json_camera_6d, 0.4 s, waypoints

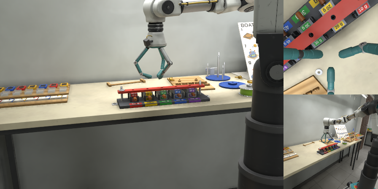R 58 -45 1211, 2 96 27, -56 -21 80, 33, tips 0 -23 167, 20 12 168, -20 12 168. Base. Camera 342, -3 -96 -27
{"arm": {"position": [0.058, -0.045, 1.211], "rotation": [-0.831, 0.170, -0.530, -0.556, -0.211, 0.804], "gripper": 0.033, "thumb": [0.000, -0.023, 0.167], "index": [0.020, 0.012, 0.168], "middle": [-0.020, 0.012, 0.168]}, "base": [0.000, 0.000, 0.000]}

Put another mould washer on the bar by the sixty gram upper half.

{"arm": {"position": [0.127, -0.026, 1.258], "rotation": [-0.651, 0.219, -0.727, -0.759, -0.153, 0.633], "gripper": 0.033, "thumb": [0.000, -0.023, 0.167], "index": [0.020, 0.012, 0.167], "middle": [-0.020, 0.012, 0.168]}, "base": [0.000, 0.000, 0.000]}
